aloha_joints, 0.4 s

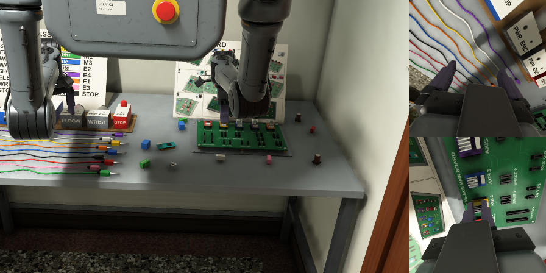R joints 14 3 -12 78 18 -92 83, 510 -229 52, 0 -8 -100, -100 0 0, 18. L joints -7 0 10 110 7 -103 23, 380 320 102, 0 0 -100, 64 -77 0, 94. Torso joints 518. Base. Camera -847 -104 696, 88 -4 -47, -1 -100 5
[-0.126, 0.004, 0.167, 1.919, 0.126, -1.798, 0.405, 1.00, 0.249, 0.044, -0.209, 1.360, 0.310, -1.610, 1.451, 0.19, 0.518, 0.000, 0.000, 0.000]

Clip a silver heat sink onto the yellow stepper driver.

[-0.126, 0.005, 0.167, 1.919, 0.127, -1.798, 0.405, 1.00, 0.250, 0.044, -0.209, 1.360, 0.311, -1.612, 1.451, 0.35, 0.519, 0.000, 0.000, 0.000]
